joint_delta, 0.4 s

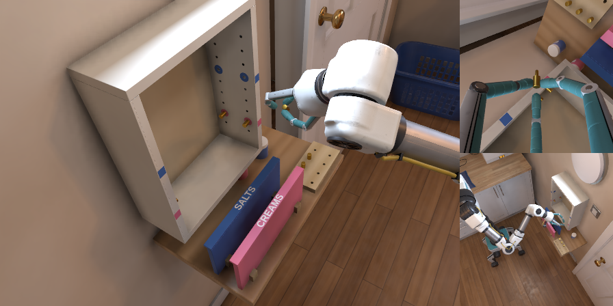R joints 21 39 -20 115 9 -88 -70, 649 -427 270, 64 -33 -69, 5 92 -39, 15, tips 0 -11 199, 9 7 199, -16 9 200. Torso joints 434. Base. Camera 326 82 759, 49 -49 -72, -77 -62 -10

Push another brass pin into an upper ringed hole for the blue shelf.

R663414270380288430473485t500506498i494492497m499501500 B500500500
